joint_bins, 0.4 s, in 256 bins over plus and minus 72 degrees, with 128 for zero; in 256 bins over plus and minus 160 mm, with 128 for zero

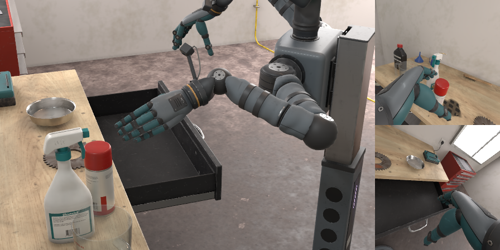R joints 128 13 -86 104 -88 93 -89, 379 46 373, 0 0 -100, 100 0 0, 96, tips 15 -12 123, 21 106 124, 4 106 125, -13 107 122, -28 104 102. L joints 93 135 -70 135 48 -64 114, 286 534 374, 79 17 -59, 5 -98 -21, 96, tips 15 12 123, 21 -106 124, 4 -106 125, -13 -107 122, -28 -104 102. Torso joints 688. Camera -418 1624 1041, 41 -79 -46, -89 -46 0

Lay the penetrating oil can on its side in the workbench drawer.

128 128 128 128 128 128 128 255 128 128 128 128 128 128 128 128 128 128 128 128 128 128 128 140 127 100 129 94 123 166 255 128 128 128 128 128 128 128 128 128 128 128 128 128 128 128 128
